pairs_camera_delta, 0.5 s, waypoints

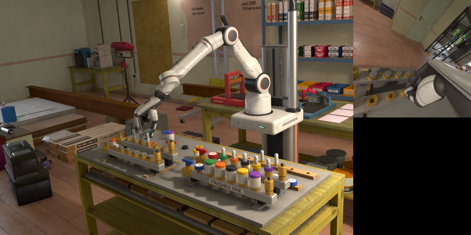R -143 85 1944, 9 96 27, -99 11 -6, 1, tips 21 54 176, 35 80 178, 9 72 176, -14 61 80, -31 60 73. Base. Camera 742, -8 -96 -27

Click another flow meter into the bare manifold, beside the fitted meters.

position x=-1 y=-1 z=-1 rotation rx=+0.1 ry=+0.0 rz=+0.0 grip=+8 thumb thumb_x=+0 thumb_y=-5 thumb_z=+0 index index_x=+0 index_y=+4 index_z=+0 middle middle_x=+0 middle_y=+5 middle_z=+0 ring ring_x=+0 ring_y=+0 ring_z=+0 little little_x=+1 little_y=-1 little_z=+0 | base forward=+0 left=+0 turn_left=+0.0
